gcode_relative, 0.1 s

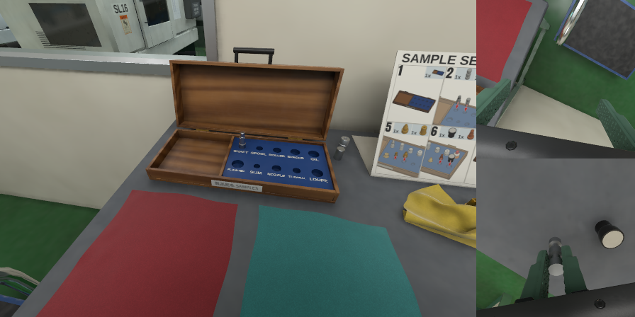R 245 -674 74, 11 -13 -99, 72 69 -1, 17. L 461 381 249, 0 0 -100, 0 100 0, 110. Base. Head -5 40. Camera 242 -8 372, 76 -7 -64, -9 -100 0

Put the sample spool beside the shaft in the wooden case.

T1 G91 G1 X1.1 Y1.8 Z18.3 A0.0 B0.0 C0.0 S10.9
